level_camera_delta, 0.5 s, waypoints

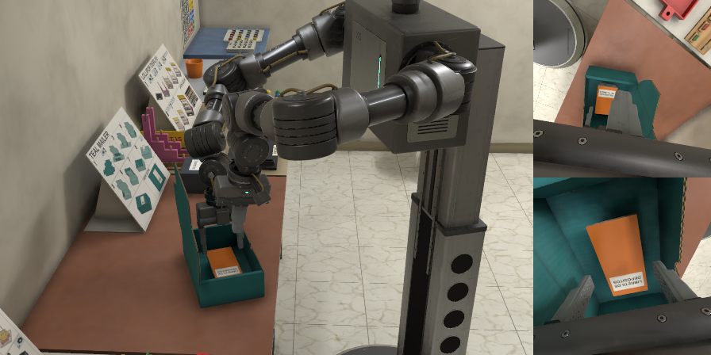R -127 925 1429, 4 99 -14, 96 0 28, 83. L -74 744 1229, -14 98 11, -96 -11 -26, 0. Camera 1006, -1 45 89, 100 1 0

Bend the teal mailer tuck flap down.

R470440582483501492458 L433435557498500498501
